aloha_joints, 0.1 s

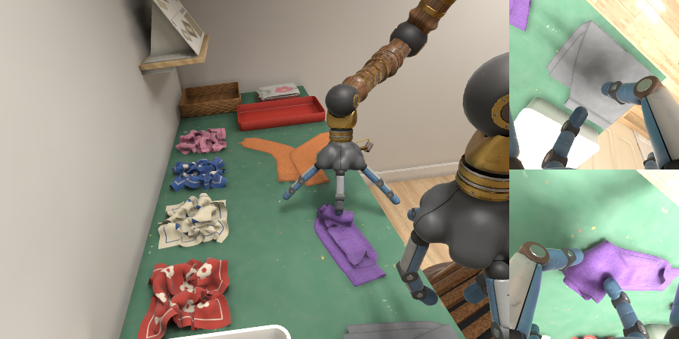R joints 63 34 -109 99 39 -74 -28, 541 -82 48, 7 24 -97, 27 93 25, 48, tips 0 -34 179, 146 0 158, 0 34 179, -146 0 158. L joints 84 50 -101 119 49 -100 29, 518 361 229, 0 0 -100, -99 10 0, 35, tips 0 28 179, 146 0 157, 0 -27 178, -143 0 160. Torso joints 561. Base. Camera 769 649 644, -1 -85 -52, -99 7 -10
[1.459, 0.864, -1.757, 2.070, 0.863, -1.753, 0.506, 0.18, 0.000, 0.028, 0.179, 0.146, 0.000, 0.157, 0.000, -0.027, 0.178, -0.143, 0.000, 0.160, 1.101, 0.599, -1.901, 1.722, 0.678, -1.285, -0.483, 0.25, 0.000, -0.034, 0.179, 0.146, 0.000, 0.158, 0.000, 0.034, 0.179, -0.146, 0.000, 0.158, 0.561, 0.000, 0.000, 0.000]

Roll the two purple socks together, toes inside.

[1.460, 0.864, -1.757, 2.070, 0.863, -1.753, 0.506, 0.18, 0.000, 0.028, 0.178, 0.146, 0.000, 0.158, 0.000, -0.027, 0.178, -0.146, 0.000, 0.157, 1.099, 0.591, -1.907, 1.695, 0.672, -1.262, -0.492, 0.25, 0.000, -0.034, 0.179, 0.146, 0.000, 0.158, 0.000, 0.034, 0.179, -0.146, 0.000, 0.158, 0.561, 0.000, 0.000, 0.000]
